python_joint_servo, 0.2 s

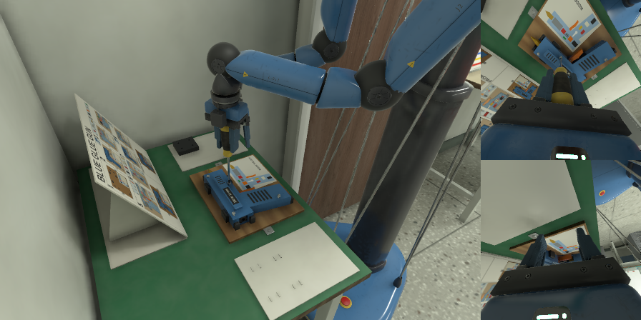R joints 28 -6 82 28 -87 -112, 365 -247 827, 9 49 -87, -98 18 0, 60. L joints -38 20 80 0 -100 78, 455 -81 965, 0 0 -100, -63 77 0, 30. Torso joints 832. Base. Camera 661 542 1432, -28 -73 -62, -93 37 -1
right.servo_j([0.487, -0.097, 1.428, 0.497, -1.514, -1.949])
right.gripper.move(0.060)
left.servo_j([-0.670, 0.351, 1.396, -0.001, -1.748, 1.356])
left.gripper.move(0.030)
torso.move(0.832)
base.move(0.000, 0.000, 0.000)

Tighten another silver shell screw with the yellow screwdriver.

right.servo_j([0.487, -0.095, 1.427, 0.497, -1.515, -1.949])
left.servo_j([-0.670, 0.349, 1.391, -0.001, -1.739, 0.846])
left.gripper.move(0.000)
